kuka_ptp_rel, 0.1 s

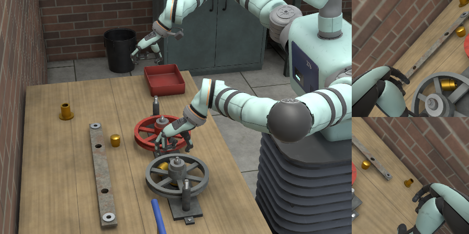R joints 87 93 -76 115 89 -65 70, 527 -328 177, 1 0 -100, 100 0 1, 33, tips 13 8 92, 13 71 92, 5 36 62. L joints 99 59 -88 116 80 -83 113, 528 120 130, 1 0 -100, -100 -2 -1, 44, tips 13 0 100, 13 -78 101, 6 -36 62. Torso joints 216. Base. Camera 761 1247 970, -18 -83 -53, -98 21 0

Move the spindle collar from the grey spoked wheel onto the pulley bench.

R: PTP_REL {A1 -0.38, A2 1.42, A3 0.09, A4 1.09, A5 0.07, A6 0.54, A7 -0.39}
R: GRIP(33.1)
L: PTP_REL {A1 -0.36, A2 -0.54, A3 -0.30, A4 0.55, A5 -0.69, A6 -0.43, A7 1.31}
L: GRIP(43.6)
